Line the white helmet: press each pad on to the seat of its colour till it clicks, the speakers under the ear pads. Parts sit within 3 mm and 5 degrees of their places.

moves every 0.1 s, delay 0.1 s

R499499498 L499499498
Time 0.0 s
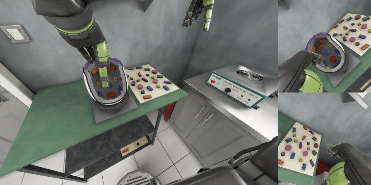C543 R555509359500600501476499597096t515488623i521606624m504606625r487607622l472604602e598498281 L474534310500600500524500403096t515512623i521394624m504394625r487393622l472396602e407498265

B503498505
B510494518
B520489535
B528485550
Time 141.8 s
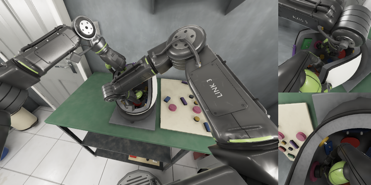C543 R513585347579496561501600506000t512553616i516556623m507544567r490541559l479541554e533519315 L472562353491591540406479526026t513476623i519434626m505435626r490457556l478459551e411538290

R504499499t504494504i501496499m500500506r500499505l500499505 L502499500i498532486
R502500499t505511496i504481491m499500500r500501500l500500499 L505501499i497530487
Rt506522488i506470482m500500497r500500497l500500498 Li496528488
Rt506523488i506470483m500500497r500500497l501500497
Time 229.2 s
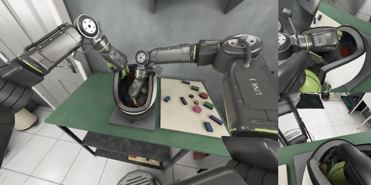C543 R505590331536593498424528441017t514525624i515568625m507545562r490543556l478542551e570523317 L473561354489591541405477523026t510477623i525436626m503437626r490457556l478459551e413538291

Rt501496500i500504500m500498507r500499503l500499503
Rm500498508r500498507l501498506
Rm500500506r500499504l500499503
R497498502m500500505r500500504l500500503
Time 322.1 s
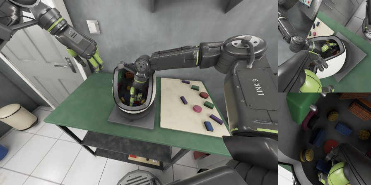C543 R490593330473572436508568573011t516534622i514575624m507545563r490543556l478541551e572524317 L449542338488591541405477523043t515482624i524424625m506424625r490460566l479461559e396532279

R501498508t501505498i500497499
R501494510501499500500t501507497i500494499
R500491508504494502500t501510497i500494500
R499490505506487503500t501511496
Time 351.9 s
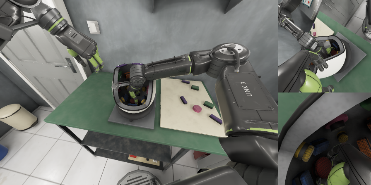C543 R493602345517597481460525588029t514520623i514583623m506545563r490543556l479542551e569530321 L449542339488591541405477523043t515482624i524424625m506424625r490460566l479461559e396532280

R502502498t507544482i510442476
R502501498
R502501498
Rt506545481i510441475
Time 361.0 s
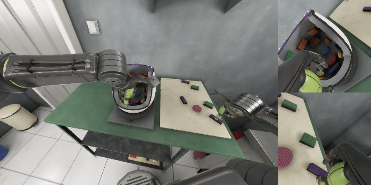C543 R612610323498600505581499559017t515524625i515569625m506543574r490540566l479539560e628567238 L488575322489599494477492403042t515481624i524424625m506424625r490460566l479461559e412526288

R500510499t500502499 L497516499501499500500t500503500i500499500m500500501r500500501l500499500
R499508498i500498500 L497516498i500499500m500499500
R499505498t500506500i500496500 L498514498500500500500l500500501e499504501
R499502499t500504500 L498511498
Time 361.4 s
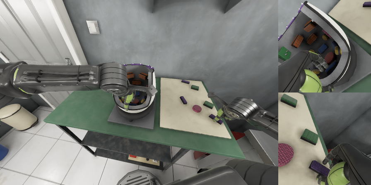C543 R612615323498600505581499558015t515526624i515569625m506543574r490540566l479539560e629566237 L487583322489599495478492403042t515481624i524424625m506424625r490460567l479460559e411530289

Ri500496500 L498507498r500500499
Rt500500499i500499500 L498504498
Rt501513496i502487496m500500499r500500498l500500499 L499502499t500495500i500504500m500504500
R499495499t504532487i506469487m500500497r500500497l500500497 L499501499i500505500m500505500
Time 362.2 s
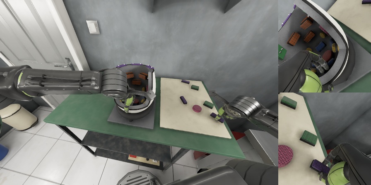C543 R612611323498600505581499558004t515535623i515565625m506543571r490540563l479539557e629566238 L486586322489599494478492403033t515478624i524430625m506430625r490460566l478461560e410531289

R500495500t505533483i508460480m500500497r500500497 Li500505500m500505500
Rt505530485i507463482m500500497r500500497l500500498 Li500505500m500505500
R499499499t504527488i507466485m500500497l500500498 Li500505500m500505500
Rt503524490i506469487m500500497r500501497l500500498 Li500505500m500505500
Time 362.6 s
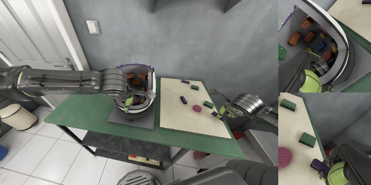C543 R612609323498600505581499558004t516535623i515565625m507543567r490540559l479540554e629566238 L486586322489599494478492403029t515480624i524436625m506436625r490460566l478461560e410531289

Rt502523491i505472489m500500497l500501498 Li500505500m500505500
Rt502522492i504475491m500501498 Lt500496500i500502499m500502499
Rt502520493i504479493r499501499 Lt502478495i498509496m499509495r500500498l500500498
Rt501517494i503482494m500501499l500501499 Lt504459485i497519492m499517490r500500497
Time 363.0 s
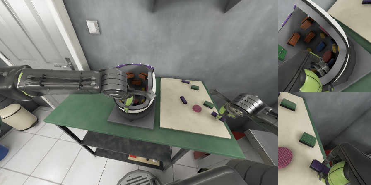C543 R612609323498600505581499558006t515533624i515563625m507544563r490541557l479541552e629566238 L486586322489599494478492403025t515479624i524439625m506439625r490460566l478461560e410531289

Rt501515495i502485495m500501499r500501499 L499500498501500500500t507448472i495527487m498525485l501500497
Rt501513495i502486495r500501499 L499502499503500499500r500500497
Rt502515495i503484495 L500504499504500499500t507448471i494528486m497528484r500500497l501499498
Rt502518494i503482494 L500506500504500500500i494527487l501499498
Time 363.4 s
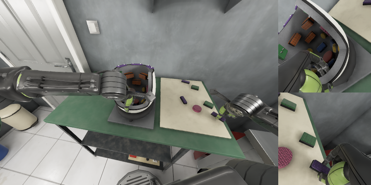C543 R612609323498600505581499558007t515532624i515563625m507545562r490542556l478542551e629566238 L486586322489599498478496403020t515476624i524441625m507440625r490460562l479461556e410531289

Rt503525490i504476490r500501500 L500508501504500500500r500500497l500499498
Rt503528488i504473488 L500508501504500499500
L501510502504500499500t508447470m498526484r500499497l500500498
Rt503528488i504472487 L501512502504500500500
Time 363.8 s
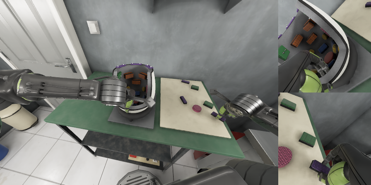C543 R612609324498600505581499558006t515533623i518563625m507545562r490543556l478542551e629566239 L487587323490599506478504402020t515477624i524443625m507442625r490460559l479460554e410532290

Rt506531486i501468484 L499500500498500500500m498524485r500499498l500499498
Rt509531486i501467483 L499499500494500500500
Rt511532486
Ri504467484 Lr499499499l500499499
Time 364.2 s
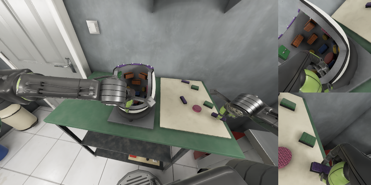C543 R612610323498600505581499558006t512533623i517563625m507545562r490543556l478542551e629566238 L487587322490599505478502402020t515477624i524443625m506442624r490459557l478459552e410532289

Rt508533485i505468485
L499502499499500500500
R498496501t503528488i504473488 L499502499498500500500r500499499
R496488503499499501500t502521492i502479492r500500499
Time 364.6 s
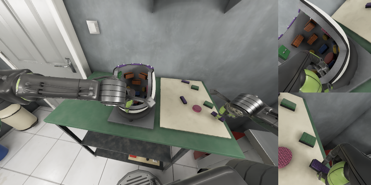C543 R612609323498600505581499558006t517533624i516563625m507545562r490543556l478542551e629566238 L487587322490599505478503403019t515477624i524443625m506442624r490458556l478458551e409532289

R491481507497496501500t501517494i502483494 L499502498498500501500
R480477516495492501500t501514496i502486496 L499501498
R469476524493488502500t500512496i502488496 L499501499498500500500
R461474529493485501500
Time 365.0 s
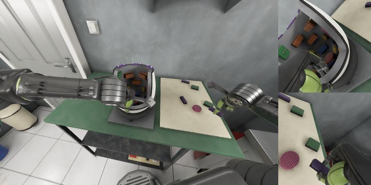C543 R606601328496600499576504565007t517532624i515563625m507545562r490543556l478542551e629563245 L486587322490599505478502403019t515477624i524443625m506442625r490457556l478458551e409532289

R456472530494483499500t500514496i502487496 L499501498
R455471531495483499500t501518494i503482494
R454472531496485499500t502525490i505475490r499500500
R454472530497486499500
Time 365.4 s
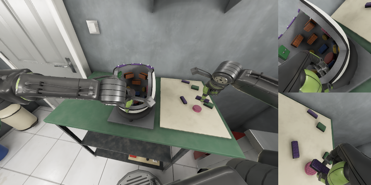C543 R587590342499599488558510581007t517532624i516563625m507545562r490543555l478542551e627552269 L487587322490599505478502403019t515477624i524443625m506442624r490457556l478458551e409532289

R454471529498488499500t502526489i501474489e476471544
R454472528499490499500t508534483i493467482e472468540
R454472528500491499500t515543473i496458470m500500501
R453472528501492499500t516542475i504458472
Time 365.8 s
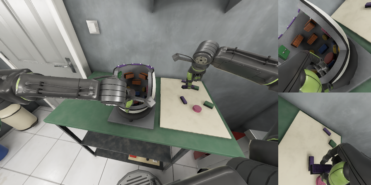C543 R567578355503599485543512590004t509535623i519563625m507545562r489543556l478542551e616538289 L487587322490599505478502403019t515477624i524443625m506442625r490457556l478458551e410532289

R453473527501493500500t516536481i505464480
R453473527501494501500t513528487i504469486m500500499
R453473526501496502500t507521492i503476491
R451474525501496502500t499517494i503481494
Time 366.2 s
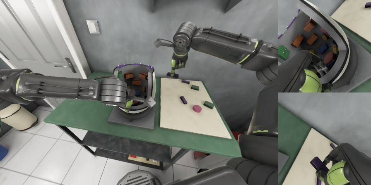C543 R547566367504599486533512594005t523534623i515564625m507545563r489543556l478542551e600528304 L487587322490599505478502403019t515477624i524443625m506442625r490457556l478458551e410532289

R452476523501496502500t495514495i502484495e455484520
R455478520501497502500t494513496i502485496e456486516
R458481517501497503500i503484495e459490513
R460485513500496504500t498516495i503481494
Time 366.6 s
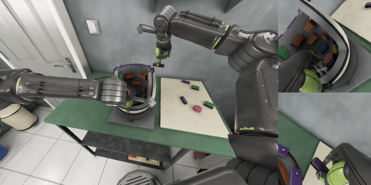C543 R527556377502599486528513595006t519533624i515564625m507545562r489543556l478542551e581521313 L487587322490599505478502403019t515477624i524443625m506442625r490457556l478458551e410532289

R461488510499496504500
R460491507498495504500t501516495i503483494
R460493505497494504500t500515495i502485495
R463495503497494504500t499514495
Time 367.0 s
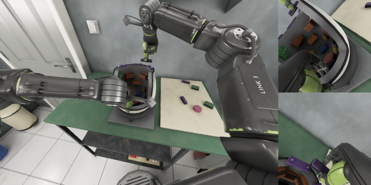C543 R509552382497598483520518596007t518532624i515564625m507545562r489543556l478542551e564520317 L487587322490599505478502403019t515477624i524443625m506442625r490457556l478458551e410532289

R469499501497494504500i502486496
R480503499498496503500i502485495
R490503498t500516495i503483495
R497502498t501517494i503482494
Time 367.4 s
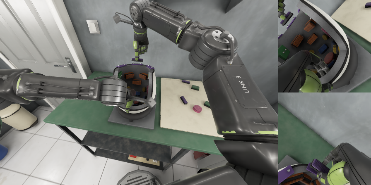C543 R497552383494597478512522597007t517532624i515564625m507545562r489543556l478542551e552521319 L487587322490599505478502403019t515477624i524443625m506442625r490457556l478458551e411532289

R499500499
Rt500517495
Rt500516495i503483494
hold
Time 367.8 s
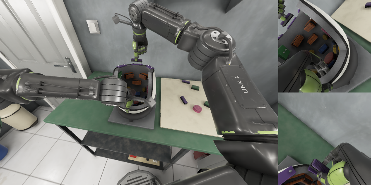C543 R497553383494597478512522597007t517532624i515564625m507545562r489543556l478542551e552521319 L487587322490599504478502403019t515477624i524443625m506442624r490457556l478458551e411531289

Rt500515495i502485495
R501499498t500514495
hold
R501499498500499500500
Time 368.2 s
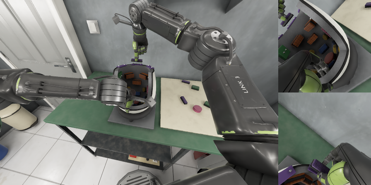C543 R497553383494597478512522597007t516532624i515564625m507545562r489543556l478542551e552521319 L487587322490599504478502403019t515477624i524443625m506442624r490457556l478458551e411532289

Rt501516495i503484495m500500501
Rt501519493i503481493 Lt507447470r500499500
hold
R500501498500499499500
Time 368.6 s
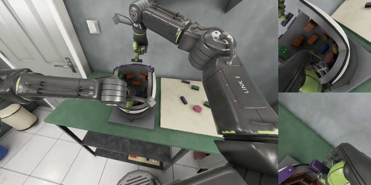C543 R497553383494597478511522597007t516532624i515563625m507545563r489543556l478542551e552521319 L487587322490599504478502403019t515477624i524443625m506442624r490457556l478458551e411532289

R500503498500497498500t501520493i504480492
R500504498500497498500i504479492
R500503498t501521493
R501502497t502523491i503477491
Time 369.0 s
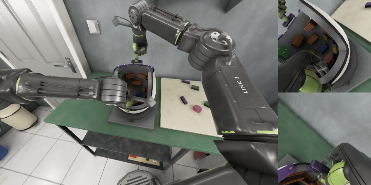C543 R497554382497598478509522597007t515532624i516563625m507545563r489543556l478542551e552522320 L487587322490599504478502403019t515477624i524443625m506442624r490457556l478458551e411532289

R501503497e500498500
R500505497t502522492i503478492
R500505497
R500504498
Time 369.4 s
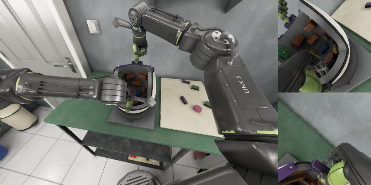C543 R497555382497598478509522597006t516533624i516563625m507545563r489543556l478542551e553521319 L487586322490599504478502403019t515477624i524443625m506442625r490457556l478458551e411531289

Rt501520493i503480493
hold
Rt501519494i502481493
Rt501520493i502479492
R500503497t504535483i506465482m500500501r500500501l500500501
R500503496t507548468i511453467
R500504494t507548468i511452467 L500504500
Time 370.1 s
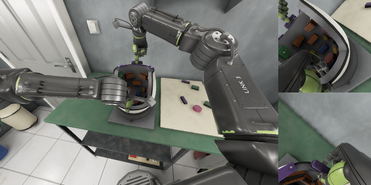C543 R497556382497598479509522597006t515533624i515563625m507545563r489543556l478542551e554522320 L487586322490599504478502403019t515477624i524443625m506442624r490457556l478458551e411531289

R500505493i512451466m500500499l501500500 L500506500
R500506494t507543472i512448465r500500499 L500508500
R500508495t507539475i513444463 L500509501
R501510496 L500511501
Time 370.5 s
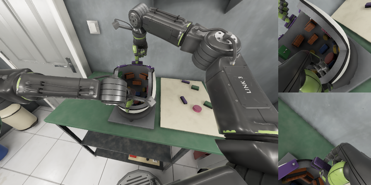C543 R497556381497598479509521597001t515541621i514571624m507545563r490543557l478542552e555522320 L487586322490599505478502403019t515477624i524443625m506442624r490457556l478458551e411532289

R501512496t506536477 L501512501
R501513497 L501512501
Rt507537474i513443468
hold
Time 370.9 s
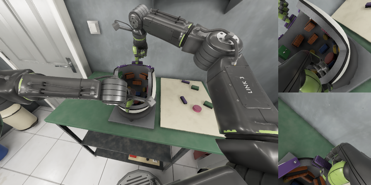C543 R497557380497598480509520598000t516544620i514574624m507545563r490543556l478542551e557522321 L487587323490599505478503403019t514478624i523444624m506443624r490457556l478458551e411532290

hold
hold
L500512500
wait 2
R501508500 L499510500
R501506501 L499507500
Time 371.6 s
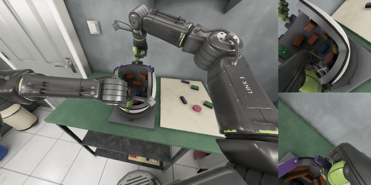C543 R497557380497598480508520598000t516545619i514575624m507545563r490543556l478542551e557522321 L487587323490599505478503403019t514477624i523444624m506443624r490457556l478458551e411532290

R500504501 L499505499
R500502500 L498504499
R499502500 L498504499
hold
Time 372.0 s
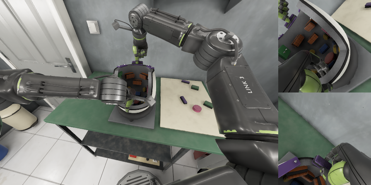C543 R497556380497598479509521597000t516545620i514575624m507545563r490543556l478542551e556522320 L487586323490599504478502403019t514477624i523444624m506442624r490457556l478458551e410532289

L499504499
hold
R500501499
R500500498500500499500 L499505499500500500500
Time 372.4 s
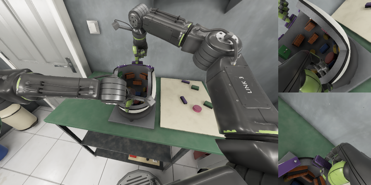C543 R497556380497598479509521597000t516545620i514575624m507545563r490543556l478542551e556522320 L487586323490599504478502403019t514477624i523444624m507442624r490457556l478458551e410532289

R500499497502500499500 L500507499501500500500
R500498496503500500500 L500508500502500500500
R500496495504500500500 L500509500503500500500
R500496494504500499500 L500510500504499500500
